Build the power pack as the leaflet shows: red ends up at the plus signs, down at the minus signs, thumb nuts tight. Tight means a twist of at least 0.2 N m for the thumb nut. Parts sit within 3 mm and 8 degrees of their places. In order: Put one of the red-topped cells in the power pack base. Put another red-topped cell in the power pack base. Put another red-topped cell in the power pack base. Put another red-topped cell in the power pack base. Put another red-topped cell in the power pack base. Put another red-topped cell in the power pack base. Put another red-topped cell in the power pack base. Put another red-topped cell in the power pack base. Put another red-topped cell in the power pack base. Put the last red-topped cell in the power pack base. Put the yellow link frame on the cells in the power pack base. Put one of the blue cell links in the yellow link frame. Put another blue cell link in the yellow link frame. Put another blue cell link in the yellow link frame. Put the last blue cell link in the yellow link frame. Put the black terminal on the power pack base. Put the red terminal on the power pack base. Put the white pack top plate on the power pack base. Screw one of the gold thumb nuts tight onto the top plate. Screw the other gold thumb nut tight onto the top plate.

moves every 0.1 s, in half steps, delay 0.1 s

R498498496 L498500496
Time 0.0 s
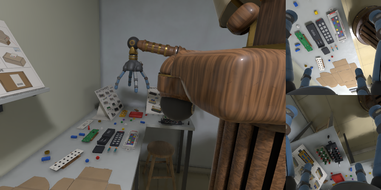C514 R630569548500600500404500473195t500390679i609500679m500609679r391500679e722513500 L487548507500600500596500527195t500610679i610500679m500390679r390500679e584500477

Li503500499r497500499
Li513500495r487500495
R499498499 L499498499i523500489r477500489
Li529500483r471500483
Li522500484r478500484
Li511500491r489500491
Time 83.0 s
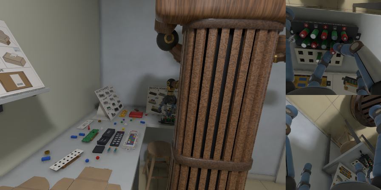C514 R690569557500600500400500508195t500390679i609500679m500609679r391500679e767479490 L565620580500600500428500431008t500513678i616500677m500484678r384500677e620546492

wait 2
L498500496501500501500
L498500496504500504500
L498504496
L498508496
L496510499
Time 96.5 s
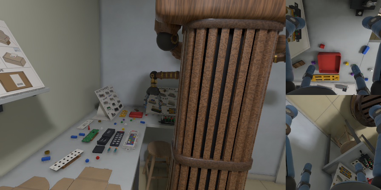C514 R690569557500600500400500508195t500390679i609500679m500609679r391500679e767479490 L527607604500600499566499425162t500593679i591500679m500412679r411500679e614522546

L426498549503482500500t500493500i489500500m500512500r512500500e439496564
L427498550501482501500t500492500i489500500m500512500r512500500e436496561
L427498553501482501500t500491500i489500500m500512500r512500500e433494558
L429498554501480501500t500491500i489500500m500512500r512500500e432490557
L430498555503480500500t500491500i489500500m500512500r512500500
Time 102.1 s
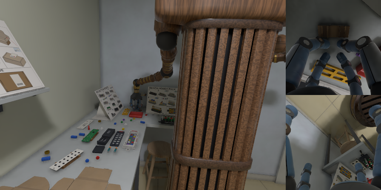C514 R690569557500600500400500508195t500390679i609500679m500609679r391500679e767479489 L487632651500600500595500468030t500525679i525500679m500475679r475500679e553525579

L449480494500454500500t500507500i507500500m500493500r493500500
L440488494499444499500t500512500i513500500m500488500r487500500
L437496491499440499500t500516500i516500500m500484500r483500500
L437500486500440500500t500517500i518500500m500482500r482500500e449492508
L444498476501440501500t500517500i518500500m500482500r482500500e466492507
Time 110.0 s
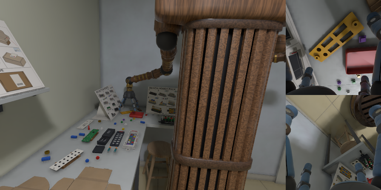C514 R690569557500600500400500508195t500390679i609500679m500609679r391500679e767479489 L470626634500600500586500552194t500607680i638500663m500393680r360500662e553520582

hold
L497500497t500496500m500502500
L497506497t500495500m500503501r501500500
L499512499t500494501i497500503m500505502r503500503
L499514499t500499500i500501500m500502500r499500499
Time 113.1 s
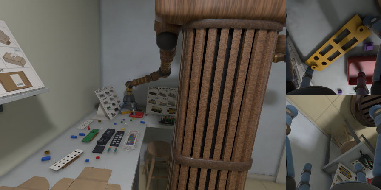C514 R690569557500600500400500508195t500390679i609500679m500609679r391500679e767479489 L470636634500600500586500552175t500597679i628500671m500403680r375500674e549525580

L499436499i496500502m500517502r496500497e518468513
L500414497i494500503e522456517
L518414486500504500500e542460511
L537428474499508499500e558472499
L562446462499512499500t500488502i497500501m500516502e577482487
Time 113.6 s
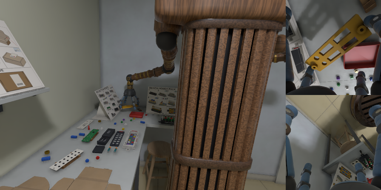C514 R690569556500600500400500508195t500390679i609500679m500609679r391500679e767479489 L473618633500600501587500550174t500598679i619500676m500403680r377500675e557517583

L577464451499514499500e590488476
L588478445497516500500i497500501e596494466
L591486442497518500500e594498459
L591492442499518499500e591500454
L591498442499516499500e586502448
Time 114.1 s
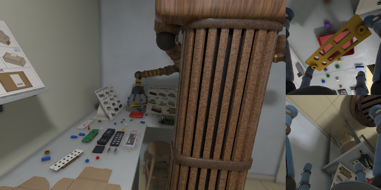C514 R690569557500600500400500508195t500390679i609500679m500609679r391500679e767479489 L495610620500600501593500537174t500597679i616500677m500403680r377500675e582513575

L590500444497516500500e582502443
L590502444497518500500e581500438
L591502442499518499500
L591500442499518499500
L590500444496516499500
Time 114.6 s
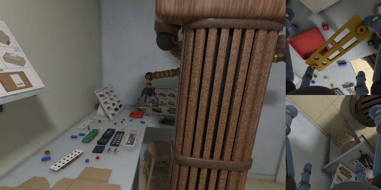C514 R690569557500600500400500508195t500390679i609500679m500609679r391500679e767479489 L520610605500600501598500521174t500597679i616500677m500403680r377500675e607513558

L590500444499516499500
L590500444499518499500e566484422
L590500444499518499500
L591500445499516499500
L590502444499516499500
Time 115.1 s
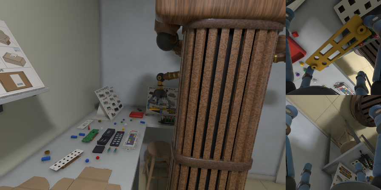C514 R690569556500600500400500508195t500390679i609500679m500609679r391500679e767479490 L546610590500600501600500505174t500597679i616500677m500403680r377500675e626511536

L583502448499516499500
L573502453499514499500
L561502461499512499500
L552504467499510499500
L536508476499508499500
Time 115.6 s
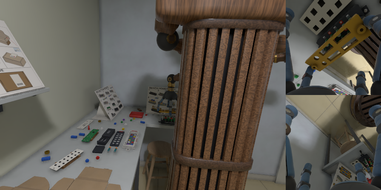C514 R690569556500600500400500508195t500390679i609500679m500609679r391500679e767479490 L567611578500600501600500492174t500597679i616500677m500403680r377500675e638507513

L521510484
L508506491
hold
hold
L497500500
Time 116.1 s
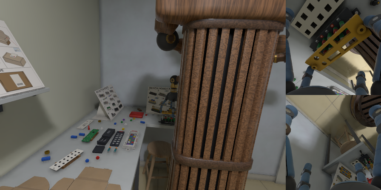C514 R690569557500600500400500508195t500390679i609500679m500609679r391500679e766479490 L571612575500600500599500489174t500597679i616500677m500403680r377500675e640506507

L497500500499500501500
L497500503496500502500
L497502503
L497506500
L497510497
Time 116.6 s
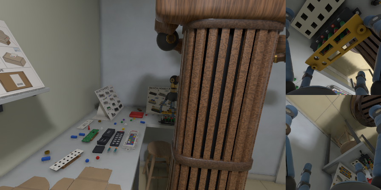C514 R690569557500600500400500508195t500390679i609500679m500609679r391500679e767479490 L571613576500600498599500489174t500597679i616500677m500403680r377500675e640506508

L498510496
L499508499
L499508499
L499508499
L499508499
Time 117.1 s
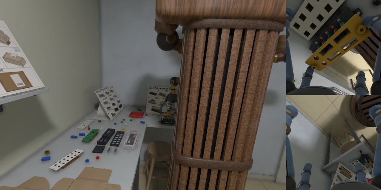C514 R690569556500600500400500508195t500390679i609500679m500609679r391500679e767479490 L571616576500600498599500489174t500597679i616500677m500403680r377500675e639508508

L499510499
L497510497
L497508497
L499508499
L499510499
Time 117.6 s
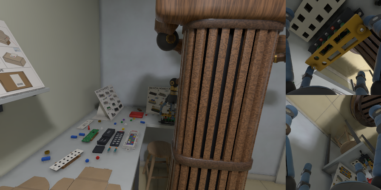C514 R690569557500600500400500508195t500390679i609500679m500609679r391500679e767479490 L571619576500600498599500489174t500597679i616500677m500403680r377500675e638509508

L497510497e499500504
L497508497
L499508499
hold
hold
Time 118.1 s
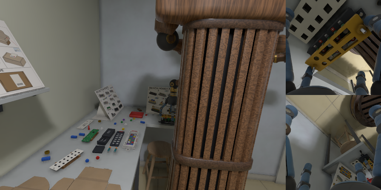C514 R690569557500600500400500508195t500390679i609500679m500609679r391500679e767479490 L571622576499600498599500489174t500597679i616500677m500403680r377500675e638510509

Lt500490502m500513502r494500497
Lt500496501m500505501r498500499
Lt500501500m500499500r501500501
Lt500501500
Lt500502500m500499500
L499496499t500502500m500498500
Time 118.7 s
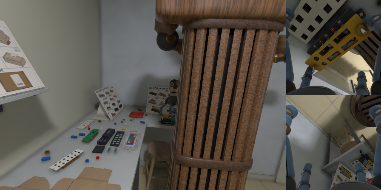C514 R690569557500600500400500508195t500390679i609500679m500609679r391500679e767479490 L571622576499600498599500489178t500599679i616500677m500401679r376500674e638510509

L499478499t500503500i506500497m500496500r496500498
L499460499t500501500i510500495m500496500r493500495
L497456497t500501500i519500489m500497500r490500493
L493464496t500502500i520500488r485500489
L474474490i517500488m500499500r486500490
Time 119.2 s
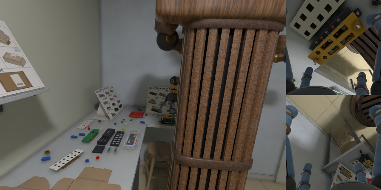C514 R690569556500600500400500508195t500390679i609500679m500609679r391500679e767479490 L571614576500600498599500489186t500602679i630500669m500396679r372500672e639507508

L451486482500498500500i510500492
L424492474t500501500i504500496r495500496
L404494466500498500500i506500495m500502500r493500493
L395496464t500495500m500508500
L394500462500498500500t500489500m500511500
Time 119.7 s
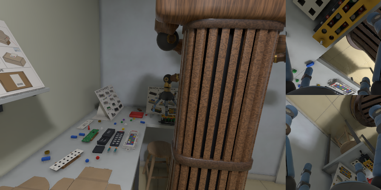C514 R690569557500600500400500508195t500390679i609500679m500609679r391500679e766479490 L553611570500600498600500490188t500604679i642500661m500397679r359500662e637510513

L394500462t500489500m500511500
L395500461500498500500t500492500m500511500
L393500459500496500500t500495500m500511500
L393500459t500495500m500511500
L393500459500498500500t500494500m500511500
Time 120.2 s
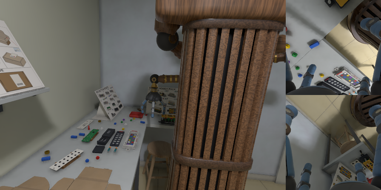C514 R690569557500600500400500508195t500390679i609500679m500609679r391500679e767479490 L528611560500600499600500492157t500590679i646500658m500414679r360500662e624524527

L395500458500498500500t500492500m500511500
L398500455t500492500m500511500
L397500452500498500500t500492500m500512500
L397500452t500492500m500512500
L399500451501498501500t500492500m500512500
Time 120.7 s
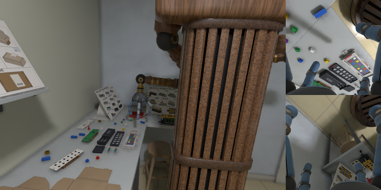C514 R690569557500600500400500508195t500390679i609500679m500609679r391500679e767479489 L497611547500600498600500494125t500578679i646500658m500433679r360500662e602541541

L399500451501496501500t500492500m500512500
L399500451t500490500m500513500
L399500448t500488500m500513500
L397502449501498501500t500488500m500513500
L399502451t500488500m500513500
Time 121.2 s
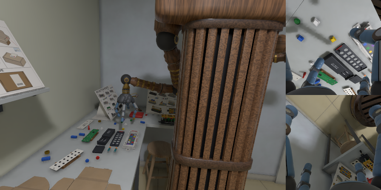C514 R690569557500600500400500508195t500390679i609500679m500609679r391500679e767479489 L470611533500600499600500495090t500561679i646500658m500452679r360500662e574556547

L399500451501498501500t500487500m500506500
L402500450t500487500m500506500
L403500452501498501500t500487500
L410500456501498501500t500497499m500503499e405526473
L416500458501498501500t500496498i499500501m500508497r496500496e415524465
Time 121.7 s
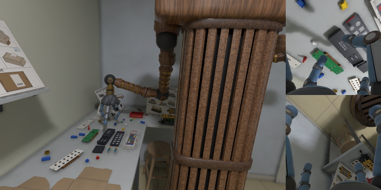C514 R690569556500600500400500508195t500390679i609500679m500609679r391500679e767479489 L446611521501600499600499497061t500543679i646500658m500462679r360500662e543566543

L419500461t500495500i500500499m500501500r494500495
L418500463503498503500t500497501
L418502463t500497501e421482512
L416502461502498504500i505500496e417458540
L413502461i505500496e409440555
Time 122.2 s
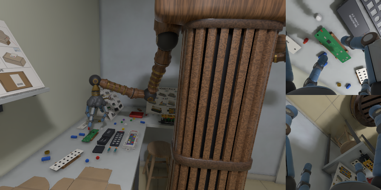C514 R690568556500600500400500508195t500390679i609500679m500609679r391500679e767479489 L421611509502600500600498498052t500537679i641500662m500465679r354500658e518568538

L408506459e404446537
L403514457499498504500e405462503
L405526456499496504500
L409540457
L426554465
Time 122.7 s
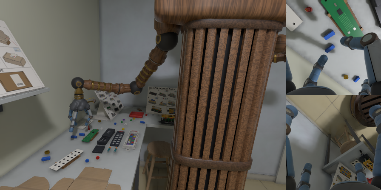C514 R689568557500600500400500508195t500390679i609500679m500609679r391500679e767479489 L397616497502600500600498501052t500536679i646500658m500465679r354500657e491556542

L451562479
L473554491
L489538498
L496520502
hold
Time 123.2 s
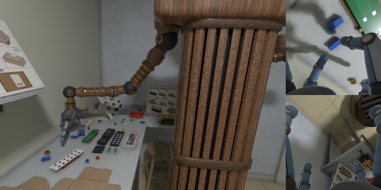C514 R689568557500600500400500508195t500390679i609500679m500609679r391500679e767479489 L387630492501600500600499501052t500536679i646500658m500465679r354500657e481556534

L500500500501498501500
hold
L500500500500500500500
L500498500
L501500499500502500500
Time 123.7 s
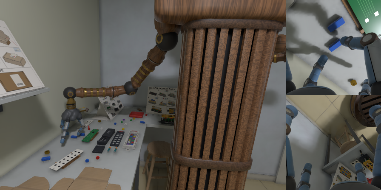C514 R689568557500600500400500508195t500390679i609500679m500609679r391500679e767479489 L387631492500600500600500501052t500536679i646500658m500465679r354500657e481556534

L506506497500506500500
L508514497500510500500e508506500
L506520497500508500500
L503520497
L501514499
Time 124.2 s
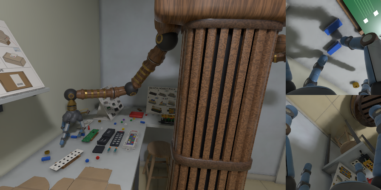C514 R689568557500600500400500508195t500390679i609500679m500609679r391500679e767479489 L388634492501600500600499496052t500536679i646500658m500465679r354500657e482557533

L501506499
hold
Lt500496500m500504500
Lt500491500m500506500
Lt500494500
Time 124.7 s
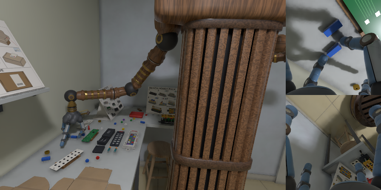C514 R689568557500600500400500508195t500390679i609500679m500609679r391500679e767479489 L388636492501600500600499496048t500534679i646500658m500466679r354500657e483557533

Lt500494500m500506500
Lt500498499m500502499
Lt500496498i499500501m500506497r502500501
Lt500493497i495500504m500510495r505500505
Lt500492496i492500507m500512494r507500506
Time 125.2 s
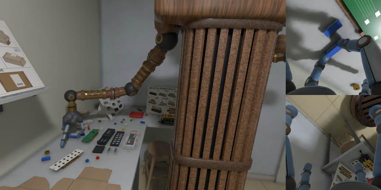C514 R689568557500600500400500508195t500390679i609500679m500609679r391500679e767479489 L388636492500600500600499496037t500528679i646500658m500471679r355500658e483557533

Li492500506m500511495r508500506
Li492500506r508500506
Li492500506r508500506
Li492500505r508500505
L501494499i492500505r508500505
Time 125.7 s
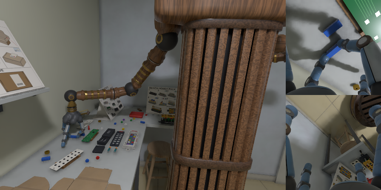C514 R689568557500600500400500508195t500390679i609500679m500609679r391500679e767479489 L388636492501600500600499496035t500526678i633500668m500472678r367500668e483557533

L501476499i493500505r508500505
L500454500i492500504r508500505
L501438501i496500502r507500504
L510432504500502500500e504488522
L537440515i497500501e531498531
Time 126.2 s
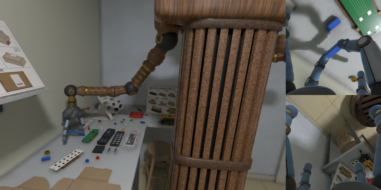C514 R689568557500600500400500508195t500390679i609500679m500609679r391500679e767479489 L388627492500600500600500496035t500526678i622500675m500472678r378500675e483556535

L568454530e559512533
L585470540e583522530
L595482544i496500502r502500500e595524527
L600490545e594506543
L598494547500502497500i497500501r502500501e592490554
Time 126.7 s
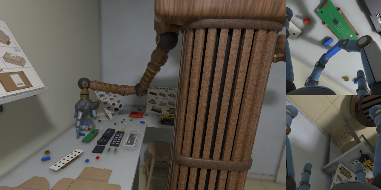C514 R689569557500600500400500508195t500390679i609500679m500609679r391500679e767479490 L409615502499600499600501495035t500526678i617500676m500472678r382500676e500560543

L598498550501502496500r502500501e595492544
L601502547e602498528
L601502547e606494524
L598502547500502497500e606488524
L598500547
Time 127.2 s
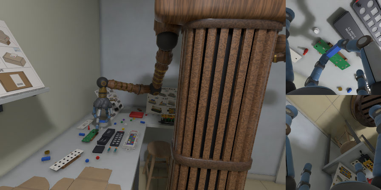C514 R690568557500600500400500508195t500390679i609500679m500609679r391500679e767479490 L435615516498600500600502494035t500526678i615500677m500472678r384500677e528559553

L598500547
L600502548
L600502548
L598502547498502496500
L597502548
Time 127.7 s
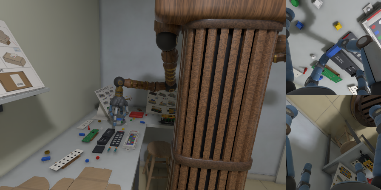C514 R690569557500600500400500508195t500390679i609500679m500609679r391500679e767479489 L462615530499600500600501493035t500526678i615500677m500472678r384500677e559552558

L597502548e605444501
L595500547e605438495
L595500547501502499500e603438486
L597500545
L593500544
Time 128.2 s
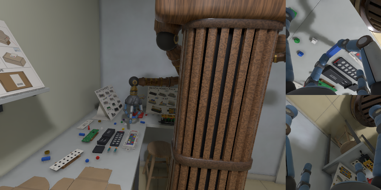C514 R690569557500600500400500508195t500390679i609500679m500609679r391500679e767479489 L489615543499600500600501492035t500526678i615500677m500472678r384500677e589537557

L588500543e587456458
L591500540499502499500e584460447
L597500540
L601500538500502497500
L601500535
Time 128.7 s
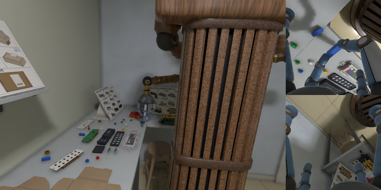C514 R690569556500600500400500508195t500390679i609500679m500609679r391500679e767479490 L515615556500600500600500491035t500526678i615500677m500472678r384500677e613523545

L601500532
L602500531
L603498529500502500500
L603498529
L599500528501502499500
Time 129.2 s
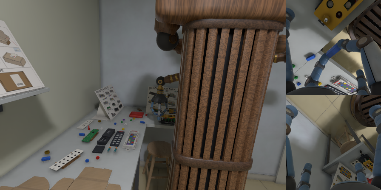C514 R690569557500600500400500508195t500390679i609500679m500609679r391500679e767479490 L544615565500600500599500490035t500526678i615500677m500472678r384500677e631506531

L592502527
L577504522
L565504518
L542508511
L524510506
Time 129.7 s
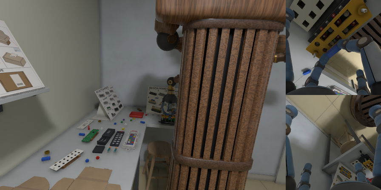C514 R690569557500600500400500508195t500390679i609500679m500609679r391500679e767479490 L566616572500600500599500489035t500526678i615500677m500472678r384500677e639495520

hold
L501502499
hold
L497498497500502500500
L497498497
hold
